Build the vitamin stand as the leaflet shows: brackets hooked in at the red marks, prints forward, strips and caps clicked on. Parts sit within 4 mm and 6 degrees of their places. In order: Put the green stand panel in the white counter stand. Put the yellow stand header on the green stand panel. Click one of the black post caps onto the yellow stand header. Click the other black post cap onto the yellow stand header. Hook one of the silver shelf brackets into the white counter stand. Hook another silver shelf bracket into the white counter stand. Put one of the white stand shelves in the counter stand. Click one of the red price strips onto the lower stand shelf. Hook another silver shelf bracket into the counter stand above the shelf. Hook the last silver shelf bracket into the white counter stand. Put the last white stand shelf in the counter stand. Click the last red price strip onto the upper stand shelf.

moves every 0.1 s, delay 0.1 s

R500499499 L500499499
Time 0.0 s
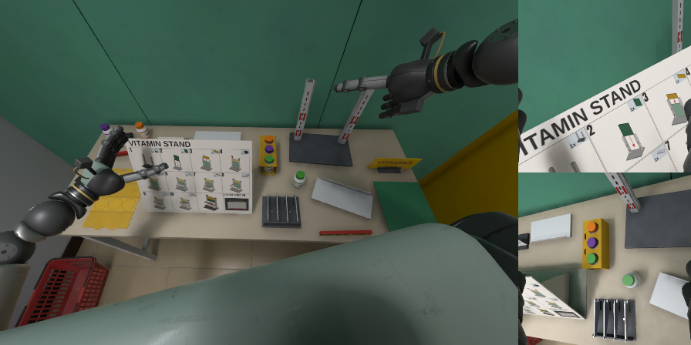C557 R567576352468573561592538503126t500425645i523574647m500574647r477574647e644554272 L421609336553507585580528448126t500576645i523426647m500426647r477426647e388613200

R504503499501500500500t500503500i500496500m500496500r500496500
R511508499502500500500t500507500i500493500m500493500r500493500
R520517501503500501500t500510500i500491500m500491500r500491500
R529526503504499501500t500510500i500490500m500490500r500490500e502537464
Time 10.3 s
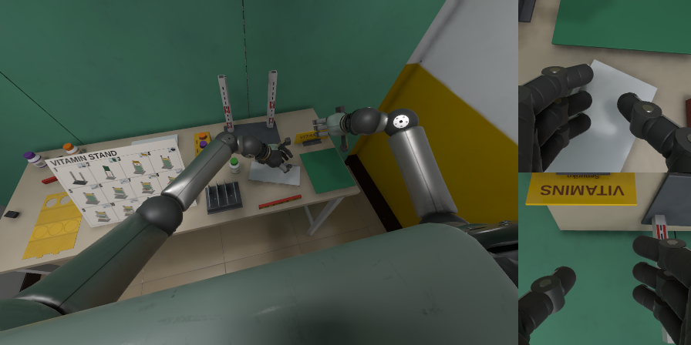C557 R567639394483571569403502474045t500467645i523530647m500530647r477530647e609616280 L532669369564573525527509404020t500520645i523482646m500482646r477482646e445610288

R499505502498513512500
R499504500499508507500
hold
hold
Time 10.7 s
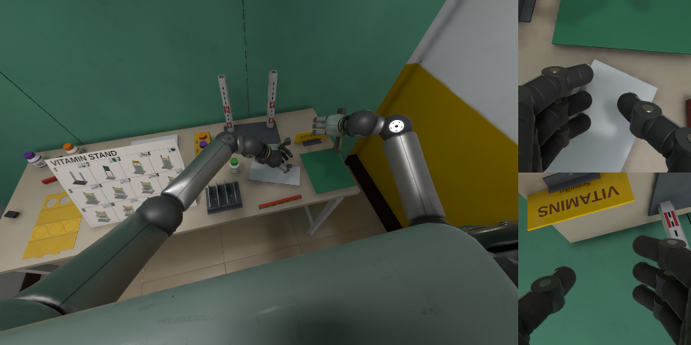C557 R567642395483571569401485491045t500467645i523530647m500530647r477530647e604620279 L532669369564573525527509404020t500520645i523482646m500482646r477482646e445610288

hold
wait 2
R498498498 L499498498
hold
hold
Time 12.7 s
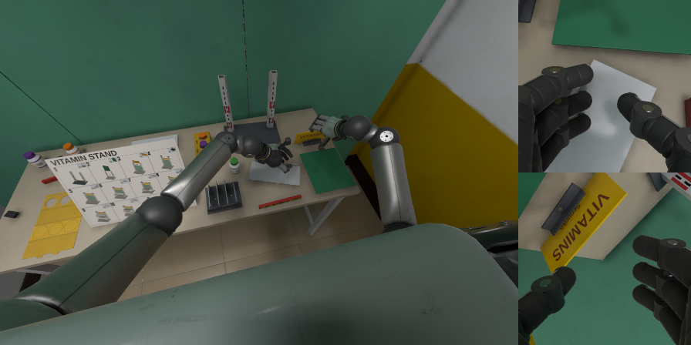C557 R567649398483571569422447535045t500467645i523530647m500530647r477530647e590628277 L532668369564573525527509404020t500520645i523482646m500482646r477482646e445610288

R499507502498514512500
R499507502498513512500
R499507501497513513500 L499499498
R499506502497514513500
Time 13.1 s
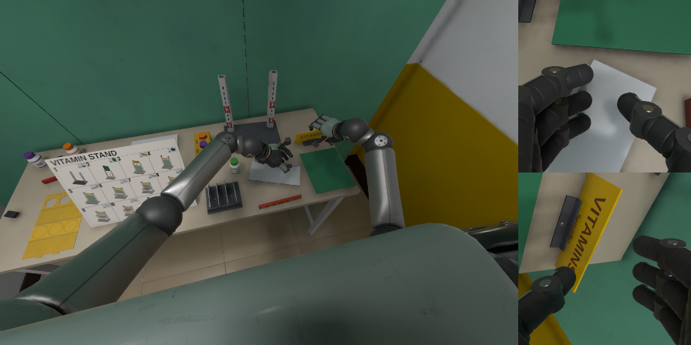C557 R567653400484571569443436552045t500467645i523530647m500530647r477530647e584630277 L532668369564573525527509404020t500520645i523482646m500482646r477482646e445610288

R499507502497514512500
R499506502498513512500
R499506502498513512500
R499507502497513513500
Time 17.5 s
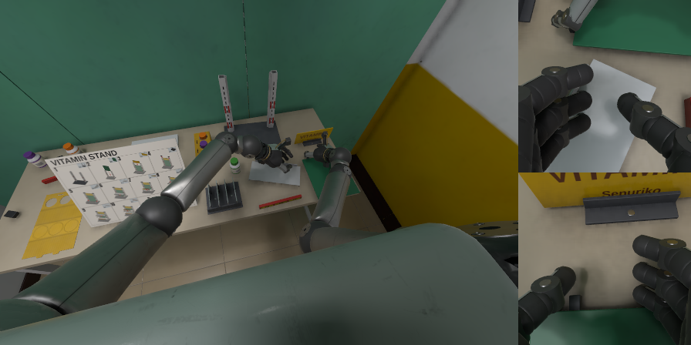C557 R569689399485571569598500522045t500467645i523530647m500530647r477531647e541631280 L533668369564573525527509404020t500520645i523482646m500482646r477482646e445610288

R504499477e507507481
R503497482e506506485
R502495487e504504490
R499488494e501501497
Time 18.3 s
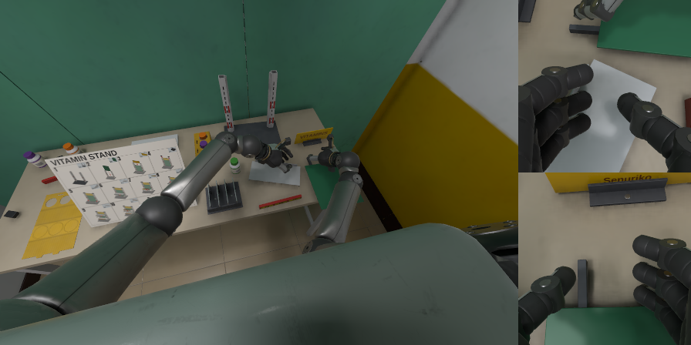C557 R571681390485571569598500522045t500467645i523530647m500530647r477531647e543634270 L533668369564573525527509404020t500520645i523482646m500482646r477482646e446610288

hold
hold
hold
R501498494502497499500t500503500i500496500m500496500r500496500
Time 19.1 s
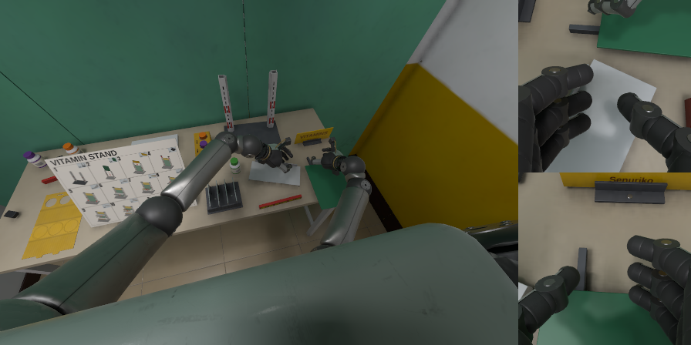C557 R572680385481567572594492532037t500471645i523526647m500526647r477527647e545636266 L533668369564573525527509404020t500520645i523482646m500482646r477482646e445610288

R506500473510487492500r500498500
R506500473511487492500t500513496i500493498m500493498r500493498
R505500472511487492500t500501500i500499500m500499500r500499500
R505500472510487492500
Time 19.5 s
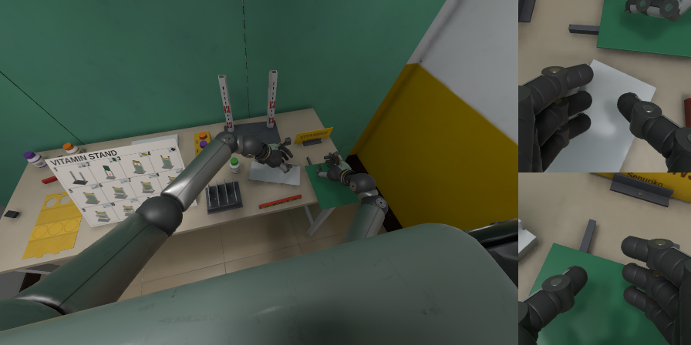C557 R575680373474558577585475547024t500479643i523520646m500520646r477521646e549638257 L532668369564573525527509404020t500520645i523482646m500482646r477482646e445610288

R505499473511488492500
R506499473512489492500t500498501
R506500472512489491500
R505500473512489491500
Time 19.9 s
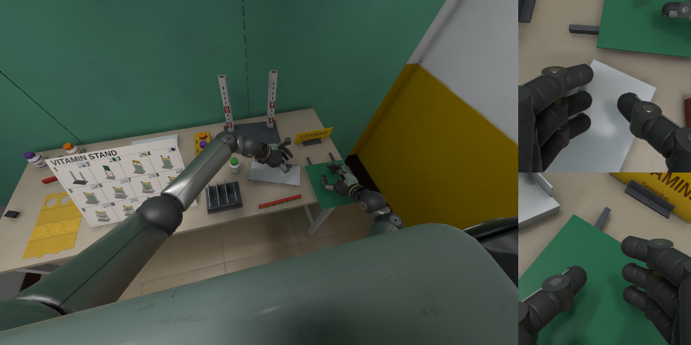C557 R577680362468548581571456555028t500476645i523522647m500522647r477522647e555638246 L532668369564573525527509404020t500520645i523482646m500482646r477482646e445610288

R506499473512490491500e511498484
R506500473512490491500
R505500473512491491500
R506500473512491491500
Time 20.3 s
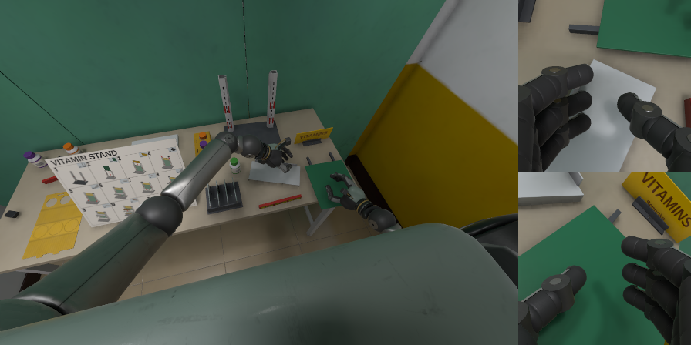C557 R580680350461539584555437555028t500476645i523522647m500522647r477522647e560637238 L532668369564573525527509404020t500520645i523482646m500482646r477482646e445610289

R506500473513491491500e518495481
R506500473514492491500e523493478
R505501472514492491500e525491477
R505501473513493491500e525490479
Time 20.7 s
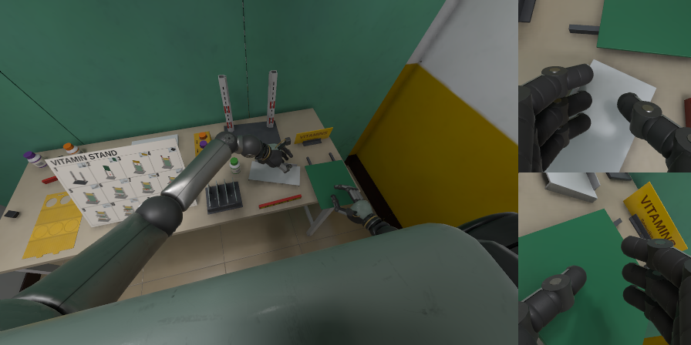C557 R583680339456527585538420546028t500476645i523522647m500522647r477522647e568635229 L532668369564573525527509404020t500520645i523482646m500482646r477482646e445610289

R506501473514493490500e522491483
R505501474514494490500e522491487
R504503476514494491500e526489489
R503510483514494491500e528492501
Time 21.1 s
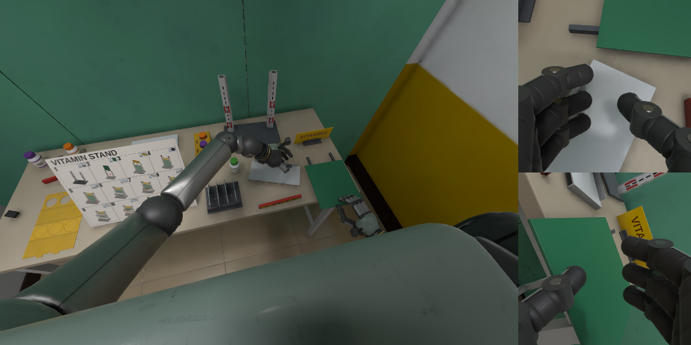C557 R585681328451517585521407530028t500476645i523522647m500522647r477522647e577631220 L532668369564573525527509404020t500520645i523482646m500482646r477482646e445610289

R502518491515495491500
R501524496515496490500
R500525498514496490500
R500519499511497493500
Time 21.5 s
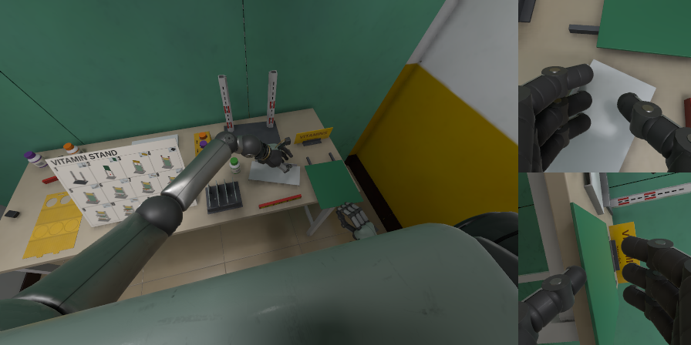C557 R586689324446505584506401509028t500476645i523522647m500522647r477522647e590628225 L532668370564573525527509404020t500520645i523482646m500482646r477482646e445610289

R501512498507499495500
R501506498503499497500
hold
hold
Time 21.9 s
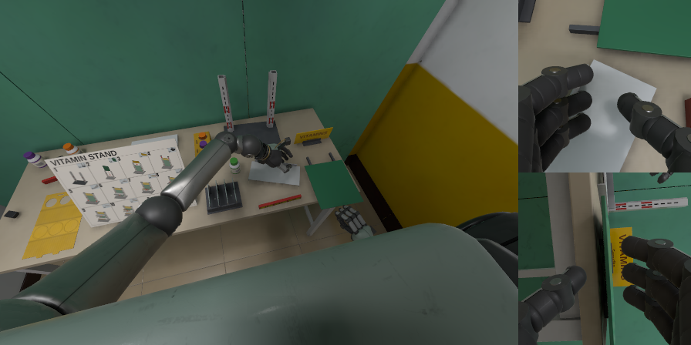C557 R586694324445500583500400500028t500476645i523522647m500522647r477522647e598627236 L532668369564573525527509404020t500520645i523482646m500482646r477482646e445610289

R499499499500500500500
R499499499
R499499500
R498499502
R497499506
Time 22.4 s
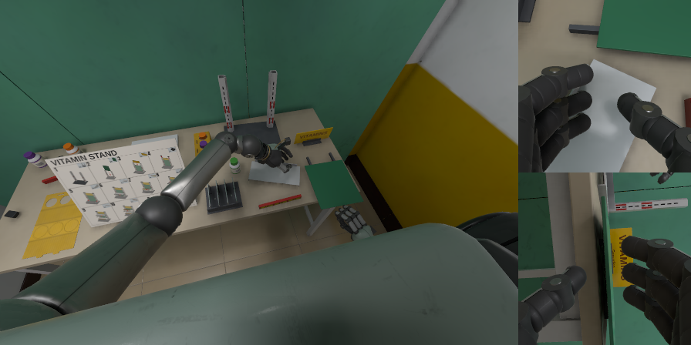C557 R586694324445500583500400500028t500476645i523522647m500522647r477522647e599627236 L532668369564573525527509404020t500520645i523482646m500482646r477482646e445610289

R495499512
R495499516
R495499518
R495499518501501499500
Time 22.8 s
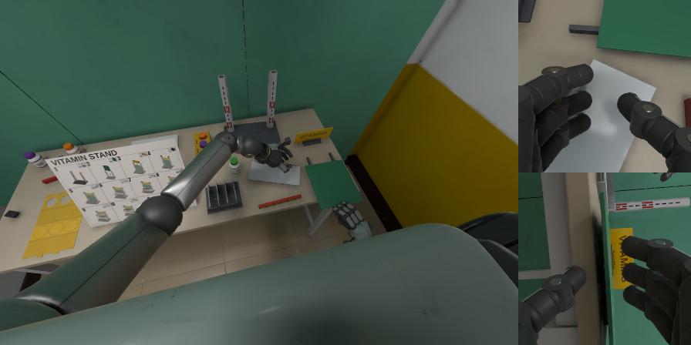C557 R584694329444500583500400500028t500476645i523522647m500522647r477522647e598628239 L532668369564573525527509404020t500520645i523482646m500482646r477482646e445610289

R496499513
R497499508500500500500
hold
hold
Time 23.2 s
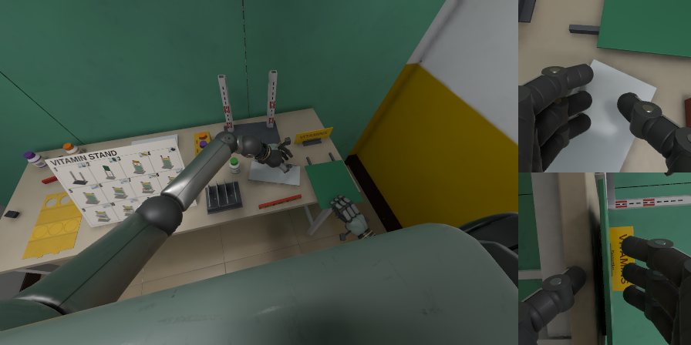C557 R583694336445500583500400500028t500476645i523522647m500522647r477522647e597629243 L532668369564573525527509404020t500520645i523482646m500482646r477482646e445610288

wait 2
Rt500503500i500497500m500497500r500497500
Rt500505500i500495500m500495500r500495500
hold
Rt500505500i500495500m500495500r500495500
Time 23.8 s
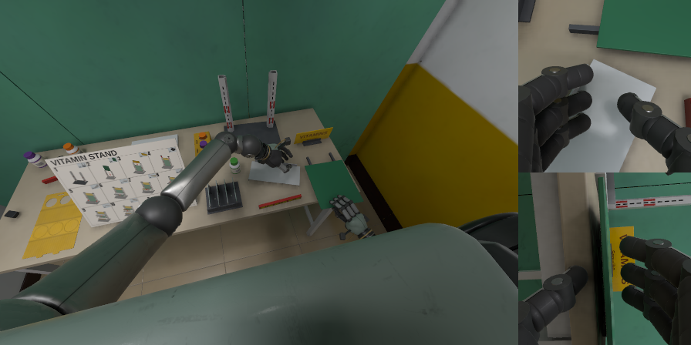C557 R583694336445500583500400500024t500478645i523520647m500520647r477520647e597629243 L532668369564573525527509404020t500520645i523482646m500482646r477482646e445610289

Rt500505500i500495500m500495500r500495500
Rt500505500i500495500m500495500r500495500
Rt500505500i500495500m500495500r500495500
Rt500505500i500495500m500495500r500495500
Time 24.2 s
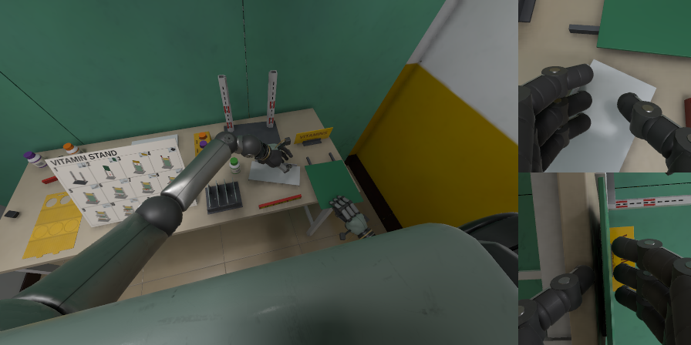C557 R583694336445500583500400500013t500483645i523514647m500514647r477514647e596629243 L532668369564573525527509404020t500520645i523482646m500482646r477482646e445610289

Rt500505500i500495500m500495500r500495500
Rt500505500i500495500m500495500r500495500
Rt500505500i500495500m500495500r500495500
Rt500501500i500499500m500499500r500499500
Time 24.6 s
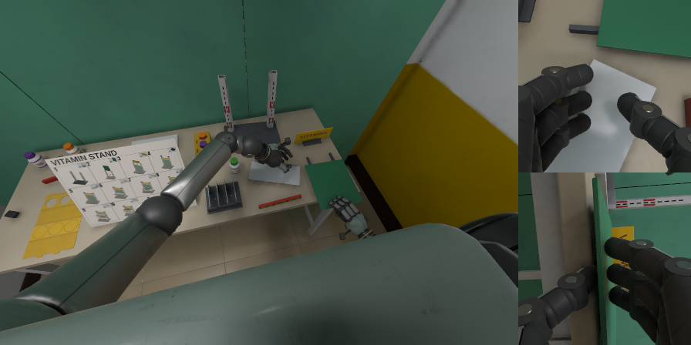C557 R583694336445500583500400500002t500489645i523509647m500509647r477509647e596629243 L532668369564573525527509404020t500520645i523482646m500482646r477482646e445610289

Rt500514492i500493496m500493496r500493496
Rt500528482i500485492m500485492r500485492
Rt500535474i500480489m500480489r500480489
Rt500533476
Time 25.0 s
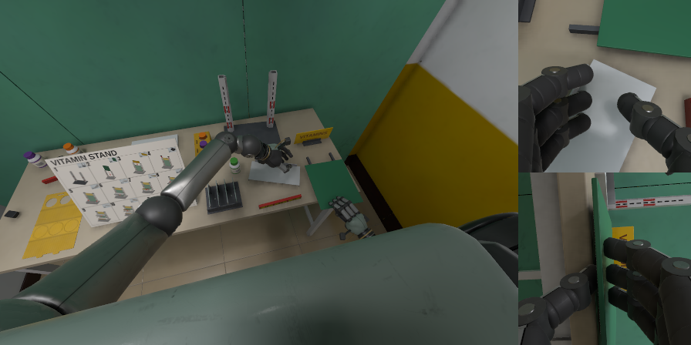C557 R583694336445500583500400500000t500491644i523507646m500507646r477507646e596629243 L532668369564573525527509404020t500520645i523482646m500482646r477482646e445610289

R496495501498501500500t500533476
R493487502494502499500
R490479502490503498500
R489472502486505498500e454506460
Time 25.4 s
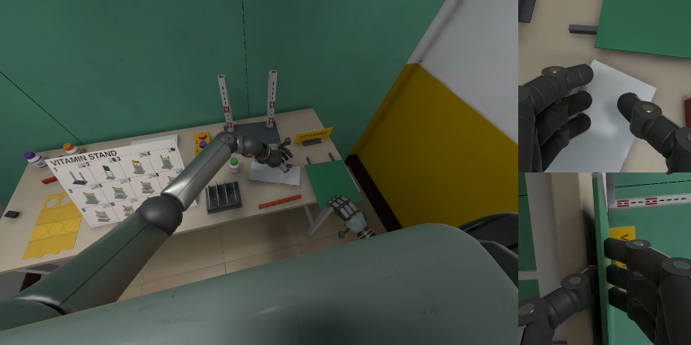C557 R581692337446503584500400504000t500492644i523507646m500507646r477507646e591631237 L532668369564573525527509404020t500520645i523482646m500482646r477482646e445610288

R489469503484506498500e456503468
R489467505484506497500e463501476
R488468508484506498500
R488471512484507499500
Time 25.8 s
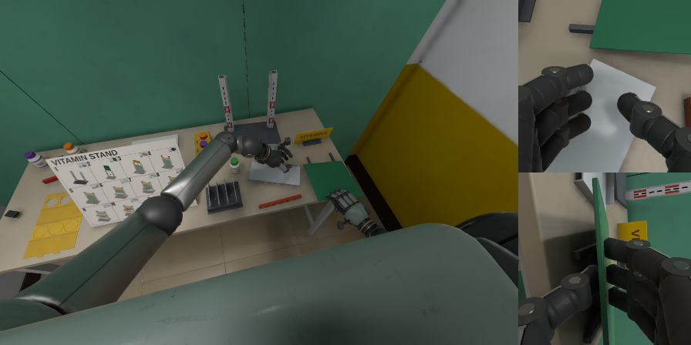C557 R578680339453525585497404527000t500492644i523507646m500507646r477507646e573632222 L532668369564573525527509404020t500520645i523482646m500482646r477482646e445610289

R487472514484507499500
R486471514485507499500
R487472515484508499500
R488474517484508500500
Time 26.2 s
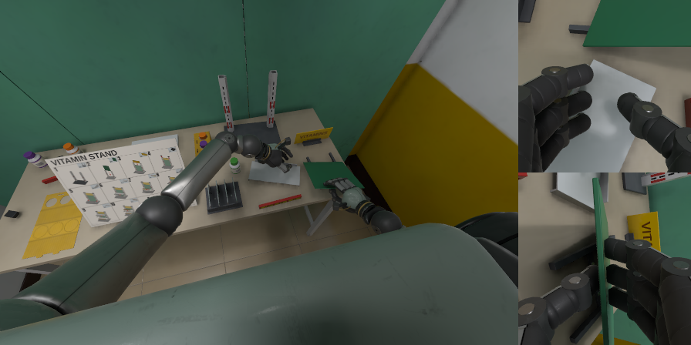C557 R573668344462546580500414550000t500492644i523507646m500507646r477507646e566633221 L532668369564573525527509404020t500520645i523482646m500482646r477482646e445610289

R491475520484507501500
R493477522483506501500
R495478523483506501500e551499554
R496478524483507502500e567487562
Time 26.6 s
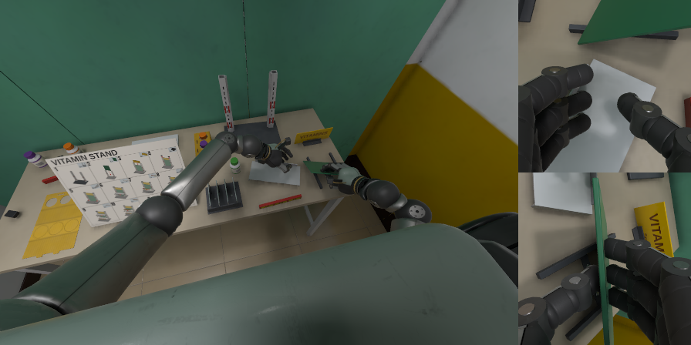C557 R569658353469565570508429570000t500492643i523507646m500507646r477507646e575635235 L532668369564573525527509404020t500520645i523482646m500482646r477482646e446610289

R499481523484506502500e571474567
R502484522485504502500e568462563
R503486521486503502500e563451559
R504486523484503503500e556440561
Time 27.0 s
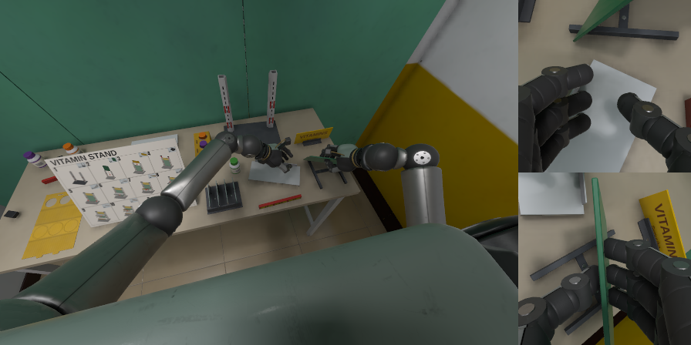C557 R567650363472579555515447584000t500492643i523507646m500507646r477507646e603625261 L532668369564573525527509404020t500520645i523482646m500482646r477482646e445610288

R505486526483503504500e542435563
R507486525484502503500e526439556
R507487522486502503500e512449547
R506487521487501503500e504455541
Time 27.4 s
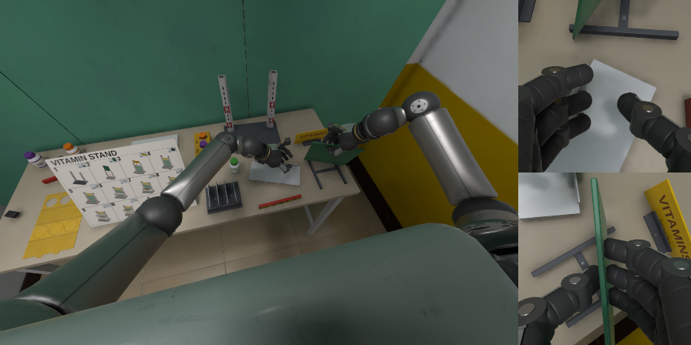C557 R569644375469589533520472594000t500492643i523506646m500507646r477507646e623594291 L532668369564573525527509404020t500520645i523482646m500482646r477482646e445610288

R505486518489500503500e499459536
R505483516490501502500e496460532
R503482514491501502500t500531478m500480489r500480489e493462529
R502479513493500502500e492464525
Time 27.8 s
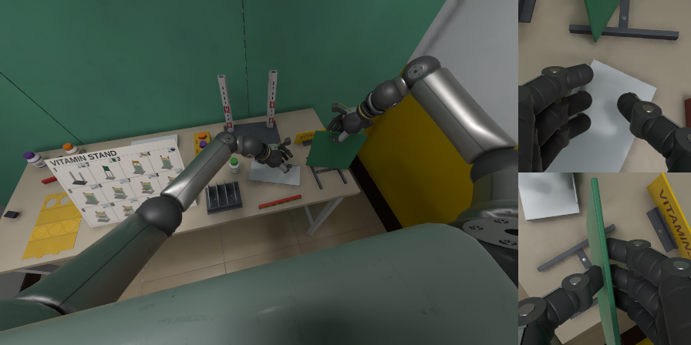C557 R571640382466592519521487597000t500492643i523507646m500507646r477507646e623580301 L532668369564573525527509404020t500520645i523482646m500482646r477482646e445610288

R502477510495500501500e492467521
R502483505497500500500e494478513
R500493500499500500500
hold
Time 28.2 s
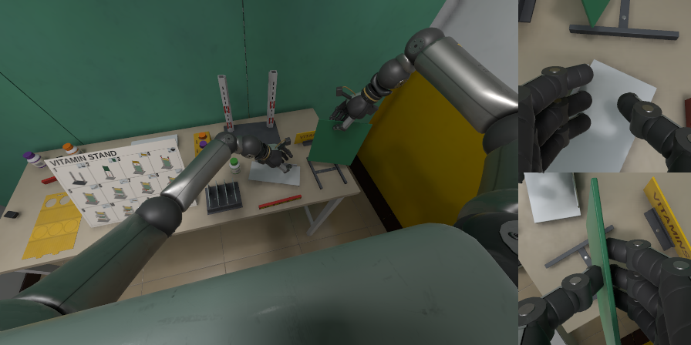C557 R572632387464593511521496598000t500492643i523507646m500507646r477507646e621566309 L532668369564573525527509404020t500520645i523482646m500482646r477482646e445610287

hold
hold
hold
hold
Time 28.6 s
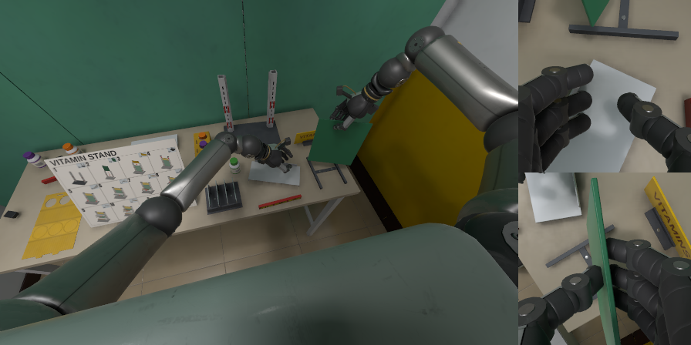C557 R572632387464593511521496598000t500492643i523507646m500507646r477507646e621566309 L532668369564573525527509404020t500520645i523482646m500482646r477482646e445610288

R498498498
hold
hold
hold
R495491499500499500500 L500493499
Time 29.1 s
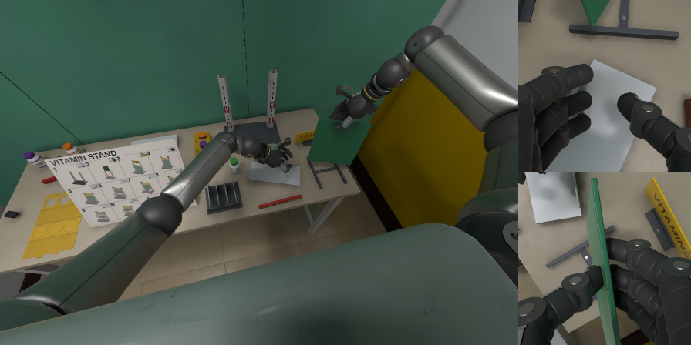C557 R572631387464593511521496598000t500492643i523507646m500507646r477507646e621566309 L532668369564573525527509404020t500520645i523482646m500482646r477482646e445610288

R491481499e497487505 L500487500
R485467500501498500500t500531480i500480490m500479489r500479489e497475508 L499485501
R481457499502497500500e497469507 L499486500500500499500
R479454499502496500500e494468508 L500491499
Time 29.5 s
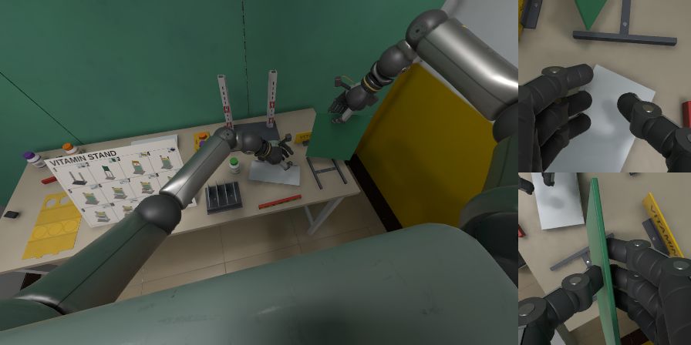C557 R567621388464593511519495598000t500492643i523507646m500507646r477507646e620561311 L532663369564573525527509404020t500520645i523482646m500482646r477482646e444609288

R479453500501496500500e491466511
R478452501501496500500e487463511
R478453501501496500500e487464509
R479452500501496501500e486464507
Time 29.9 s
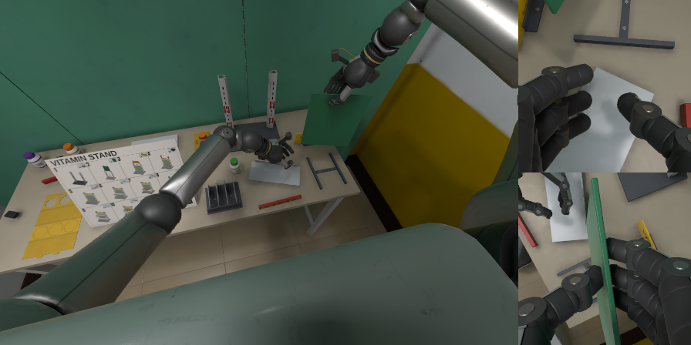C557 R559602388464592511512493599000t500492643i523507646m500507646r477507646e618546314 L533662370564573524527508404020t500520645i523482646m500482646r477482646e445609289

R479452500501496501500e484464506 L499498498
R479452500502496500500e481462505
R478452499502496500500e479464505
R478452500502496500500e477465504
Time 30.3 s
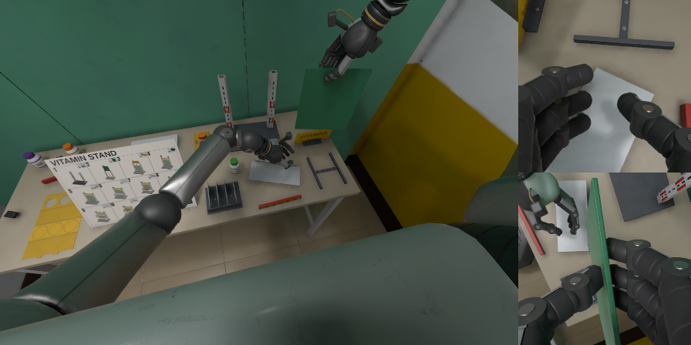C557 R550581388463592511506491599000t500492643i523507646m500507646r477507646e612529315 L533662370564573525527508404020t500520645i523482646m500482646r477482646e444609289

R478455500501496500500e474464502
R474460500501496500500e472466502
R468469501502496500500e471471502
R458482501502496500500t500530480i500479489e471476502
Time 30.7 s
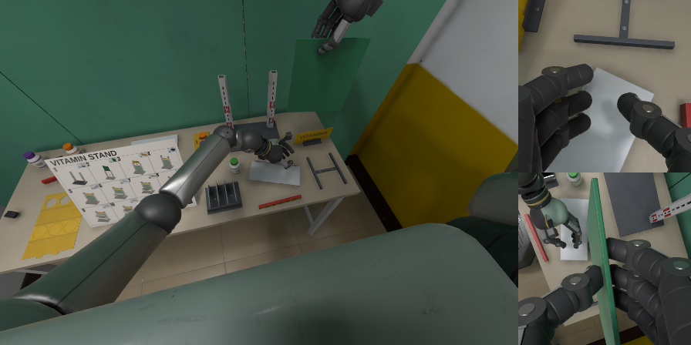C557 R540563389462592510500489599000t500492643i523507646m500507646r477507646e602514316 L533662370564573525527509404020t500520645i523482646m500482646r477482646e445609289

R452493501502496500500e470484506
R450498502502496500500e469493511
R452499502502496501500e469498513
R462499501501497501500e475500510
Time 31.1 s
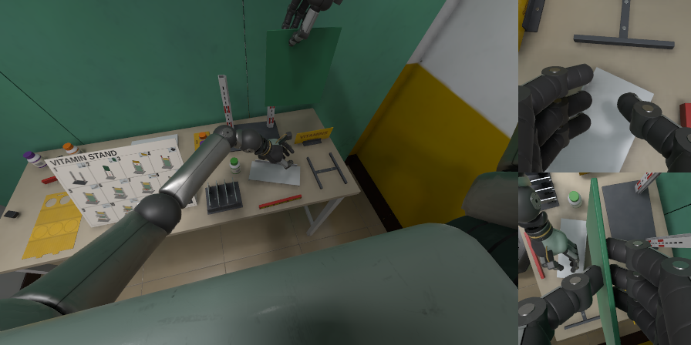C557 R520560390461592510494487599000t500492643i523507646m500507646r477507646e590506318 L533662370564572525527509404020t500520645i523482646m500482646r477482646e445609289

R476499499501498500500
R489498498
hold
hold
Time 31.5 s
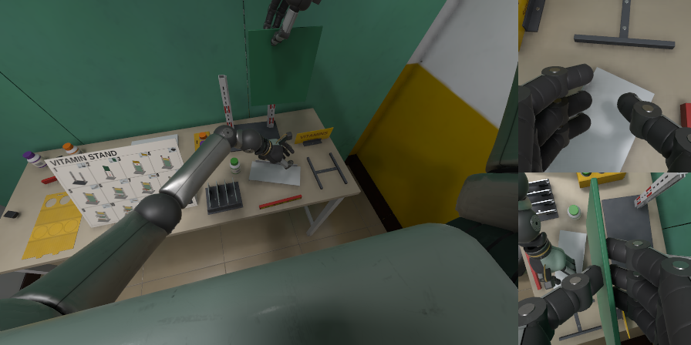C557 R511561390461591510492486599000t500492643i523507646m500507646r477507646e583506321 L533662369564572525527508404020t500520645i523482646m500482646r477482646e445609289

R499499498
hold
B504495500
B512487500
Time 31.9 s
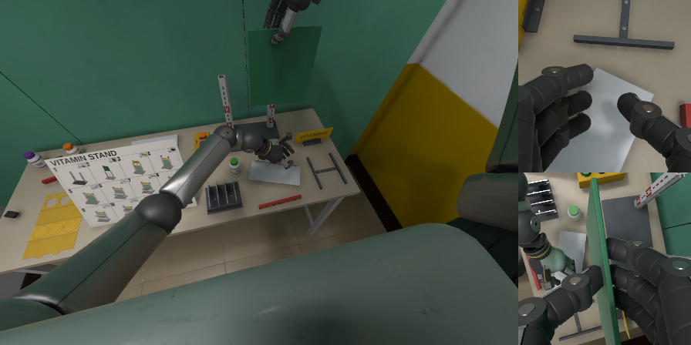C557 R510561391460591510492486599000t500492643i523507646m500507646r477507646e583506321 L533662370564572525527509404020t500520645i523482646m500482646r477482646e445609289

B522477500
B529469500
B535462500
B539458500
